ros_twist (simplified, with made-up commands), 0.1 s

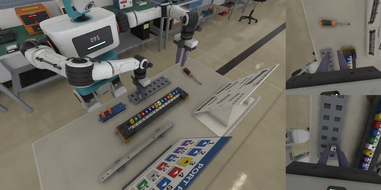R 345 110 36, 0 0 -100, 99 -12 0, 32. L 421 392 182, 0 0 -100, 99 -12 0, 32. Base. Camera 750 -260 679, -47 45 -76, 70 71 -1

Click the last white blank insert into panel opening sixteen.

right_twist: {linear: {x: 0.001, y: 0.005, z: -0.003}, angular: {x: 0.00, y: 0.00, z: 0.00}}
right_gripper: {position: 0.032}
left_twist: {linear: {x: 0.000, y: 0.000, z: 0.000}, angular: {x: 0.00, y: 0.00, z: 0.00}}
left_gripper: {position: 0.032}
cmd_vel: {linear: {x: 0.000, y: 0.000}, angular: {z: 0.00}}
